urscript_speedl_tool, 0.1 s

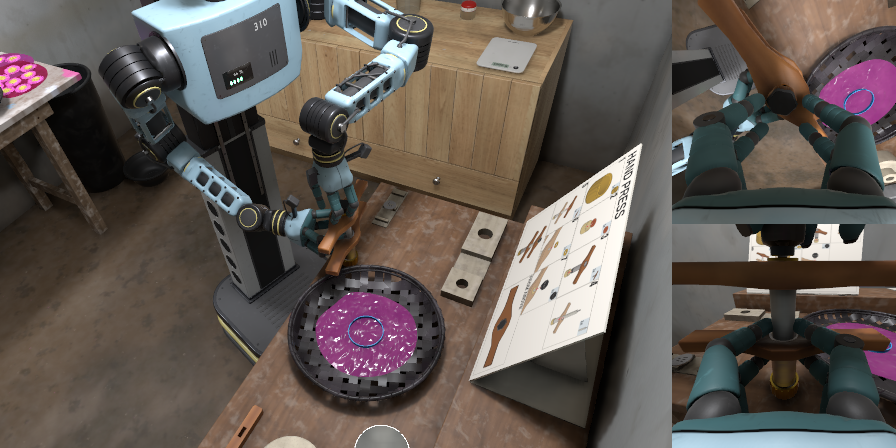R -51 858 785, 95 0 -32, -32 0 -95, 16, tips 19 -17 130, 19 15 129, -19 20 130, -19 -20 130. L -62 759 773, 1 100 1, 51 1 -86, 38, tips 18 26 131, 19 -27 131, -19 -26 131, -19 26 131. Base. Camera 1745, -6 72 69, 100 8 0

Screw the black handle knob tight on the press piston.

speedl(in_tool([0.000, 0.000, 0.000, 0.00, 0.00, 0.00]), a=5) # right
rq_move(252) # right
set_thumb([0.000, 0.000, 0.000]) # right
set_index([0.000, 0.000, 0.000]) # right
set_middle([0.000, 0.000, 0.000]) # right
set_ring([0.000, 0.000, 0.000]) # right
speedl(in_tool([0.006, 0.038, 0.003, 0.04, 0.00, -2.04]), a=5) # left
rq_move(168) # left
set_thumb([0.000, 0.011, 0.000]) # left
set_index([0.000, 0.000, 0.000]) # left
set_middle([0.000, 0.000, 0.000]) # left
set_ring([0.000, 0.000, 0.000]) # left
set_base([0.000, 0.000, 0.00])
